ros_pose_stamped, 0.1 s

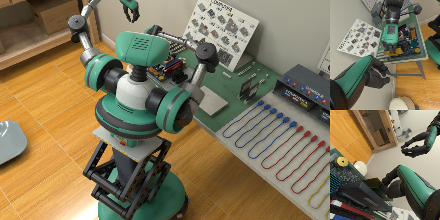R 529 240 940, 50 -1 -87, 26 96 14, 0, tips 13 41 123, 23 50 125, 7 51 125, -10 43 56, -22 42 51. L 542 402 1024, 0 1 -100, -26 97 1, 6, tips 15 -37 125, 23 -57 126, 6 -57 125, -10 -40 66, -21 -39 60. Base. Camera -629 -651 1964, 55 39 -74, 57 -82 -1
right_pose: {position: {x: 0.5285, y: 0.2398, z: 0.9398}, orientation: {x: 0.143, y: 0.956, z: 0.033, w: 0.255}}
right_gripper: {position: 0.0000}
right_thumb: {thumb_x: 0.0128, thumb_y: 0.0407, thumb_z: 0.1230}
right_index: {index_x: 0.0225, index_y: 0.0498, index_z: 0.1251}
right_middle: {middle_x: 0.0068, middle_y: 0.0514, middle_z: 0.1247}
right_ring: {ring_x: -0.0105, ring_y: 0.0428, ring_z: 0.0562}
right_little: {little_x: -0.0216, little_y: 0.0420, little_z: 0.0514}
left_pose: {position: {x: 0.5423, y: 0.4023, z: 1.0240}, orientation: {x: -0.130, y: 0.991, z: 0.003, w: 0.002}}
left_gripper: {position: 0.0055}
left_thumb: {thumb_x: 0.0151, thumb_y: -0.0366, thumb_z: 0.1248}
left_index: {index_x: 0.0234, index_y: -0.0571, index_z: 0.1256}
left_middle: {middle_x: 0.0064, middle_y: -0.0571, middle_z: 0.1252}
left_ring: {ring_x: -0.0100, ring_y: -0.0398, ring_z: 0.0660}
left_little: {little_x: -0.0211, little_y: -0.0387, little_z: 0.0597}
base: {forward: 0.0000, left: 0.0000, turn_left: 0.000}

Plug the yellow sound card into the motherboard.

right_pose: {position: {x: 0.5299, y: 0.2391, z: 0.9283}, orientation: {x: 0.142, y: 0.957, z: 0.030, w: 0.251}}
right_thumb: {thumb_x: 0.0207, thumb_y: 0.0746, thumb_z: 0.1045}
right_index: {index_x: 0.0185, index_y: 0.0319, index_z: 0.1161}
right_middle: {middle_x: 0.0047, middle_y: 0.0332, middle_z: 0.1138}
right_ring: {ring_x: -0.0102, ring_y: 0.0426, ring_z: 0.0558}
right_little: {little_x: -0.0214, little_y: 0.0411, little_z: 0.0511}
left_pose: {position: {x: 0.5437, y: 0.4028, z: 1.0230}, orientation: {x: -0.130, y: 0.991, z: 0.003, w: 0.001}}
left_gripper: {position: 0.0056}
left_thumb: {thumb_x: 0.0152, thumb_y: -0.0365, thumb_z: 0.1248}
left_middle: {middle_x: 0.0064, middle_y: -0.0577, middle_z: 0.1259}
left_ring: {ring_x: -0.0100, ring_y: -0.0397, ring_z: 0.0657}
left_little: {little_x: -0.0209, little_y: -0.0387, little_z: 0.0598}
